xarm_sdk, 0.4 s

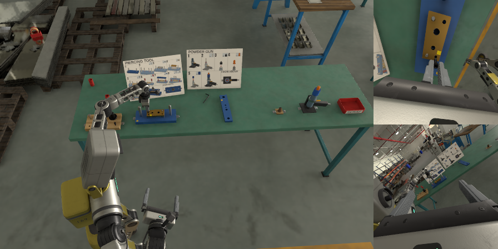R 288 -182 501, 37 91 -20, 83 -42 -36, 110. L 396 622 118, 1 -1 -100, -29 -96 0, 11. Base. Camera 239 -627 1518, 20 58 -79, 94 -34 -1
right.set_servo_cartesian([288.4, -181.9, 500.9, -119.1, -65.4, 4.7])
right.set_gripper_position(850)
left.set_servo_cartesian([396.0, 622.2, 117.9, 179.8, -0.4, -16.8])
left.set_gripper_position(88)
base.move(0.0, 0.0, 0.0)

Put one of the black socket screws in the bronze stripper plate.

left.set_servo_cartesian([396.0, 621.2, 107.7, 179.8, -0.9, -16.8])
left.set_gripper_position(0)
base.move(0.1, 0.0, 0.0)
